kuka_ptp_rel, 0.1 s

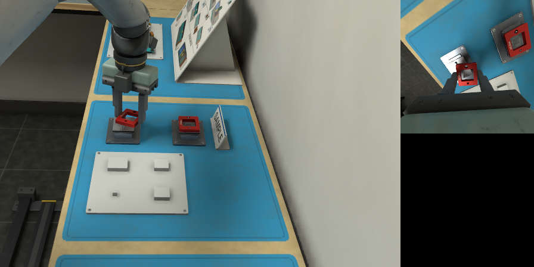R joints -31 45 36 90 -31 56 10, 367 465 876, 0 -1 -100, 92 -39 1, 47. Torso joints 478. Camera 411 -444 1440, 11 83 -55, 99 -7 9

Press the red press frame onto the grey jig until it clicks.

PTP_REL {A1 0.28, A2 0.54, A3 1.26, A4 -0.02, A5 -1.07, A6 0.17, A7 -5.16}
GRIP(35.3)
